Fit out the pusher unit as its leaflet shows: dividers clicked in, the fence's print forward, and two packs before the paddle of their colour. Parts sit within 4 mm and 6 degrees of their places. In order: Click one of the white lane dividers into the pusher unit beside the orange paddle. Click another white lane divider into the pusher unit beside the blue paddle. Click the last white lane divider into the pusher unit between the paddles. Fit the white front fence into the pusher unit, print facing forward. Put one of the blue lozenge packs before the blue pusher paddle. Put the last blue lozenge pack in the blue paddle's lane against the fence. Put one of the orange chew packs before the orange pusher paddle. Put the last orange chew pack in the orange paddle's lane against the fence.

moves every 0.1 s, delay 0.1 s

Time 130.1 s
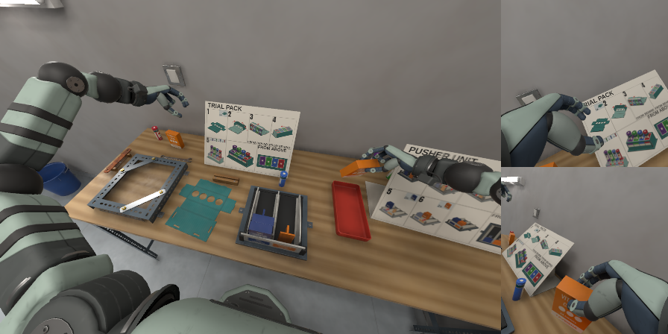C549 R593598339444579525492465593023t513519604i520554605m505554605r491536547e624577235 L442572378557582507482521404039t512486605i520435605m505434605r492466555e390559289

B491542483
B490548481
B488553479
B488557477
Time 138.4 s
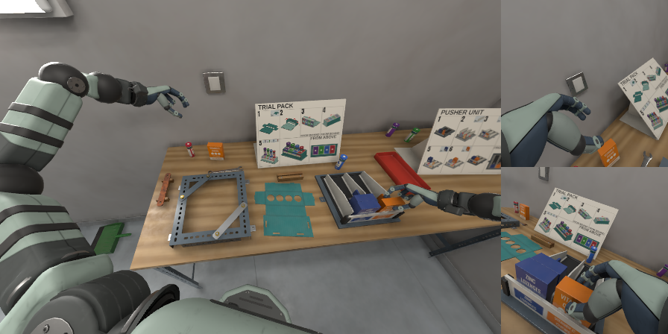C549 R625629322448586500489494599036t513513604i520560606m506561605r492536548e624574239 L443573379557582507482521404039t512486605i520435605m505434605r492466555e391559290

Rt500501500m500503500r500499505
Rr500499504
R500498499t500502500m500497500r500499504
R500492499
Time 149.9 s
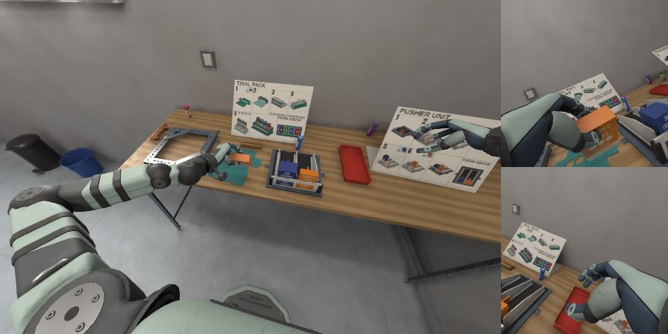C549 R617574337452582532527479594040t513513604i520565606m505565605r492534556e622561237 L489608356561573532486549414023t513480604i520445605m505444605r492464547e389579292

B496489505
hold
hold
L510498495
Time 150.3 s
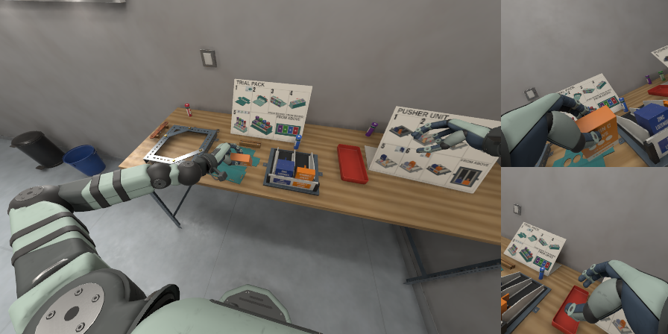C549 R617574337452582532527479594040t513513604i520565606m505565605r492534556e623561236 L489608356561573532486549414023t513480604i520445605m505444605r492464547e390579291

L526495490502500500500
L542493485504501500500
L551492482505501499500
L556492480506501499500e542514533
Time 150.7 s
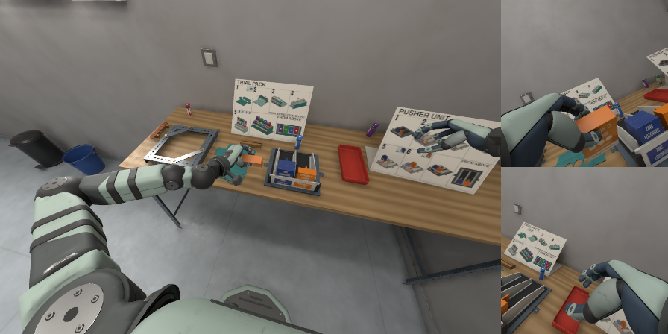C549 R618574337452582532527479594040t513513604i520565606m505565605r492534556e624561236 L506606351562571534485553417023t513480604i520445605m505444605r492464547e400581301

L557494479506501499500e550518532
L556496479506501498500e554519528
L557499479506501498500
L556504480506501499500
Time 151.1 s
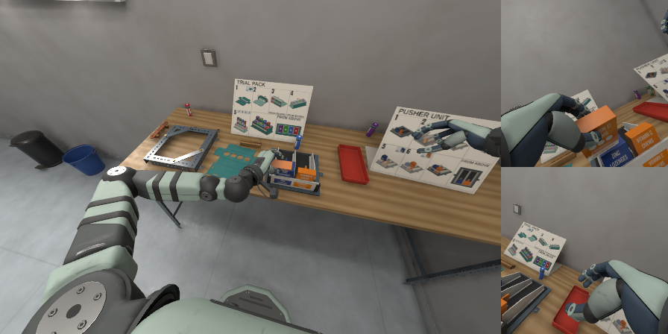C549 R618574337452582532527479594040t513513604i520565606m505565605r492534556e624561235 L528604343564567538485560421023t513480604i520445605m505444605r492464547e417587311

L553512480506501499500e573499517
L541522485505500499500e565502508
L526529490503500499500
L511525494
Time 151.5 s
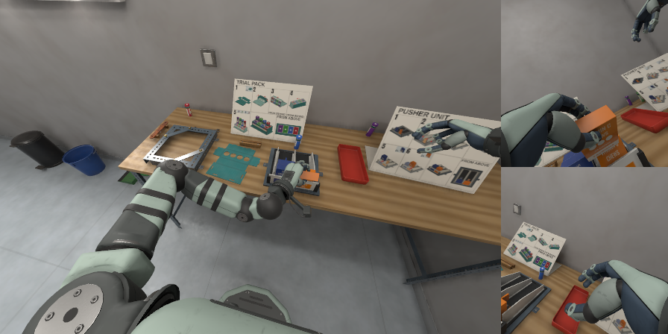C549 R618574337452582532527479594040t513513604i520565606m505565605r492534556e623561235 L548612336564564542484565426023t513480604i520445605m505444605r492464547e445588318

L502516497
L499508498
L499503498
hold
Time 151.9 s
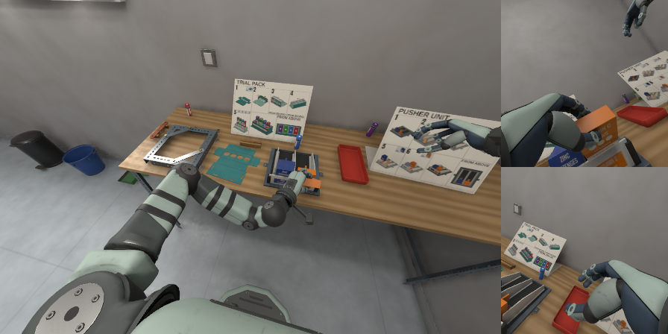C549 R617574337452582532527479594040t513513604i520565606m505565605r492534556e624561235 L550619335565563543485565426023t513480604i520445605m505444605r492464547e454590317

hold
hold
hold
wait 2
L498499498
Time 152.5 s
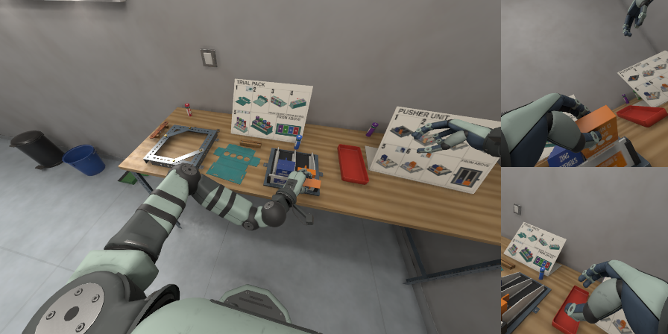C549 R617574337452582532527479594040t513513604i520565606m505565605r492534556e624561235 L550619335565563543485565426023t513480604i520445605m505444605r492464547e453590317

hold
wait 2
L498503499501501500500
L498507501502502500500
L499506507
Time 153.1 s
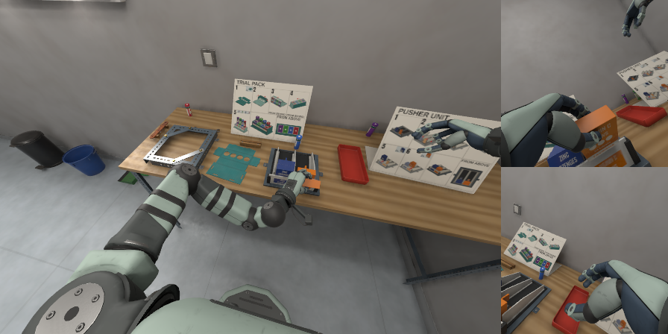C549 R617574337452582532527479594040t513513604i520565606m505565605r492534556e624561235 L550620336565563543484566427023t513480604i520445605m505444605r492464547e453590317

L501502512
L502500515
L502501516
L503502515497500500500
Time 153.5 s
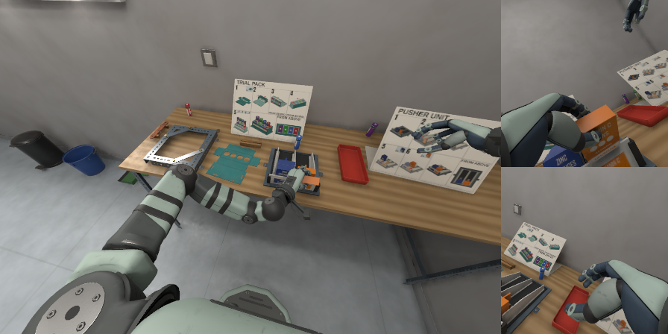C549 R617574337452582532527479594040t513513604i520565606m505565605r492534556e624561236 L551621341565563542483567427023t514480605i520445605m505445605r492464547e451591317

L503504514494500501500
L503504515489500503500
L502505517484500504500
L501502517482500504500e496518494
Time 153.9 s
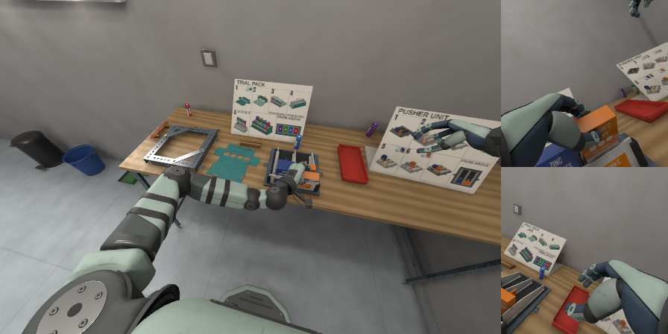C549 R618574337452582532527479594040t513513604i520565606m505565605r492534556e624561236 L554623347564569534482556420023t514480604i520445605m505445605r492464547e447593317

L501501515481500505500e506518494
L501500514479500506500
L502500515477500506500
L502500513477500506500
